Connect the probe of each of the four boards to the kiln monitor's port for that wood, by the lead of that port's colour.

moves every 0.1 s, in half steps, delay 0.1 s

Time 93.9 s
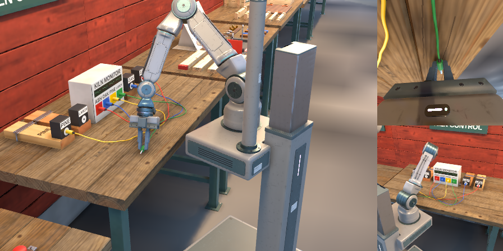C526 R453710635492591459598500482014e496587693

R488418508500534500500
R479432516500538500500
R472454519500540500500
R463476525499540498500
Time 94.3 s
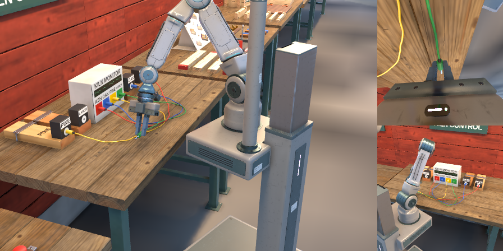C526 R451695637483591462591500459014e508575688

R461490529500540500500
R460498530500540500500
R460498530501540502500
R460496533501540502500
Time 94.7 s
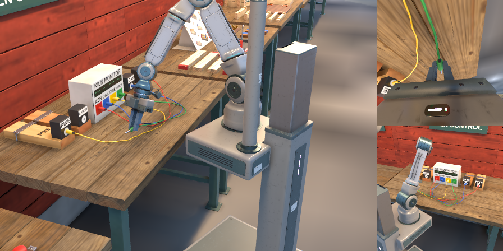C526 R442693643473591468576499435014e510572684

R461496532500540500500
R461498532500540500500
R461498532500540500500
R461496532503540500500
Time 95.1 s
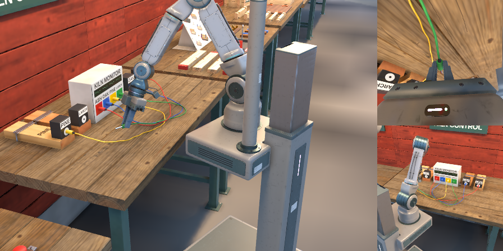C526 R434693649465591477554500416014e509571678

R461496532503540500500
R461496532500540500500
R462496533500540500500
R464498535500540500500
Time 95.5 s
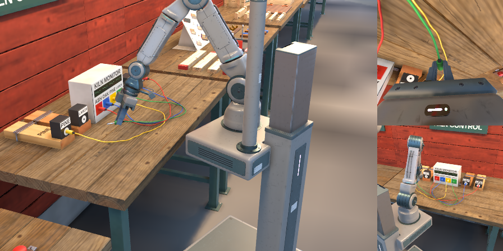C526 R426692656460591488528499404014e506571669

R464498532503540500500
R462498533503540500500
R464496532503540500500
R462498533500540500500
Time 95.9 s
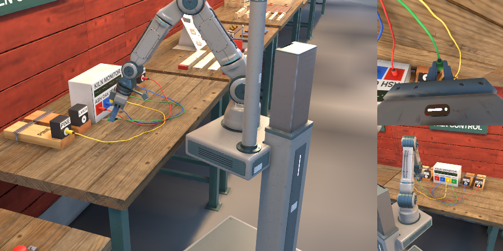C526 R419691663458591500500500400014e501572659

R460502533500540500500
R450518534501536502500
R443532532501532502500
R444536528500524500500
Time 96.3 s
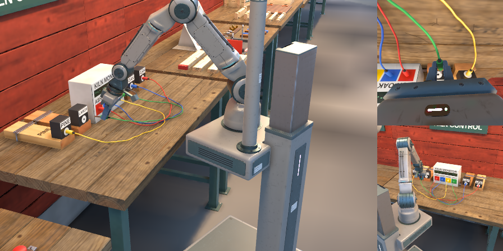C526 R410693669459591511473500404014e495576649

R456530520500516500500
R478518511501508502500
hold
R500500500500500500500
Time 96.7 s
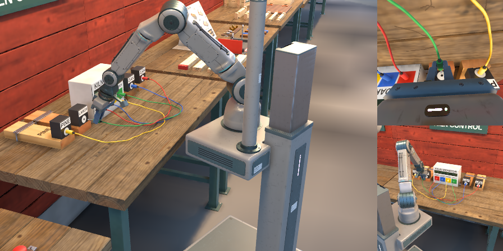C526 R402699673461591515463500407014e486584645

hold
hold
hold
hold
R493500501e495506491
